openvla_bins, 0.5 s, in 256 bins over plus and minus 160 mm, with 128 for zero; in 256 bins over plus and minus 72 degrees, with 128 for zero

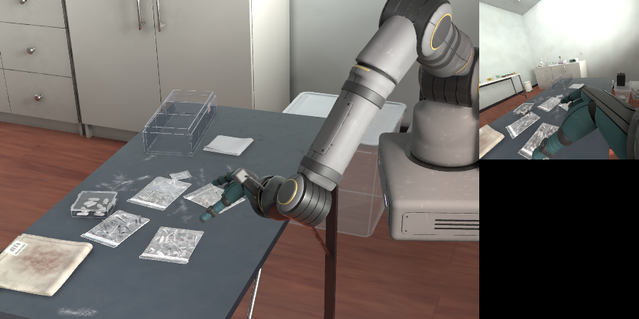R -47 66 1270, -81 39 44, 18 -55 81, 61, tips 13 -11 103, 13 89 104, 5 37 62. Base. Camera 754, -3 -89 -45

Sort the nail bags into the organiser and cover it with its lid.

105 150 162 121 133 129 191 128 128 128 128 128 128 128 128 128 128 128 128
